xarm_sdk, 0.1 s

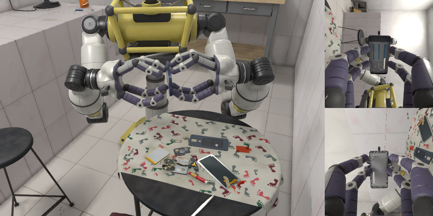R 706 53 290, 18 98 3, 0 3 -100, 70, tips 29 -47 234, 29 48 235, -29 39 241, -29 -38 241. L 681 117 291, 9 -100 -3, 0 -3 100, 63, tips 29 45 234, 29 -43 234, -29 -45 235, -29 47 234. Camera 1579 92 733, -84 -3 -54, -2 100 -2
right.set_servo_cartesian([705.7, 53.3, 290.2, -88.1, 0.1, -10.1])
right.set_gripper_position(293)
right.move_thumb(29.5, -47.3, 234.2)
right.move_index(29.5, 47.9, 234.5)
right.move_middle(-29.5, 38.6, 241.1)
right.move_ring(-29.5, -38.3, 240.9)
left.set_servo_cartesian([680.7, 117.3, 291.0, 91.9, -0.4, 5.0])
left.set_gripper_position(264)
left.move_thumb(29.5, 45.2, 234.3)
left.move_index(29.5, -43.1, 234.3)
left.move_middle(-29.5, -45.0, 234.7)
left.move_ring(-29.5, 46.5, 234.2)

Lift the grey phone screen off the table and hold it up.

right.set_servo_cartesian([705.7, 54.0, 290.1, -88.1, 0.1, -10.1])
right.set_gripper_position(294)
right.move_thumb(29.5, -47.5, 234.3)
right.move_index(29.5, 48.2, 234.6)
right.move_middle(-29.5, 28.3, 239.3)
right.move_ring(-29.5, -28.6, 239.2)
left.set_servo_cartesian([680.6, 116.6, 291.1, 91.9, -0.3, 5.0])
left.set_gripper_position(223)
left.move_thumb(29.5, 40.0, 233.5)
left.move_index(29.5, -38.4, 233.3)
left.move_middle(-29.5, -38.7, 233.6)
left.move_ring(-29.5, 38.5, 233.2)
